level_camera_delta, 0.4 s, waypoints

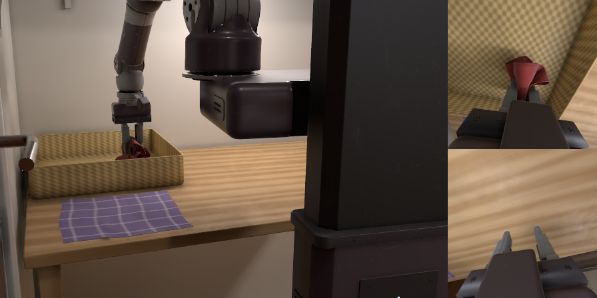R 276 254 1281, 0 100 0, 97 0 24, 50. L -239 298 1266, 1 100 0, 94 -1 35, 22. Base. Camera 379, 0 23 97, 100 -1 0

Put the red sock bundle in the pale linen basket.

R501500500500500500500 L497540500502501501515 B500501500
